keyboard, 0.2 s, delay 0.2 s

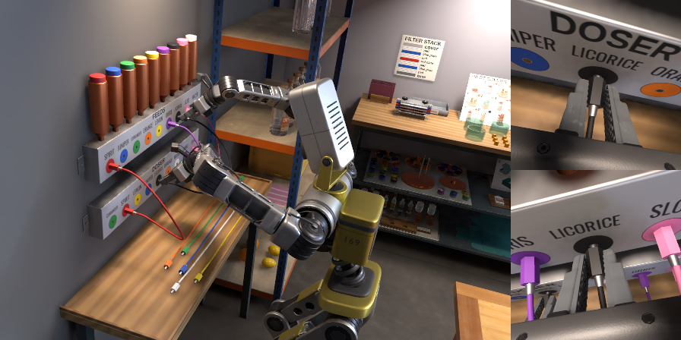R -190 654 1620, -71 66 24, 31 0 95, 17. L -235 845 1483, -71 66 26, 31 -4 95, 17. Base. Camera 1038, 4 46 89, 100 -10 0

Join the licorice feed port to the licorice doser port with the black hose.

R> a2 w2 k1 x17 L> d2 i3 l1 x17
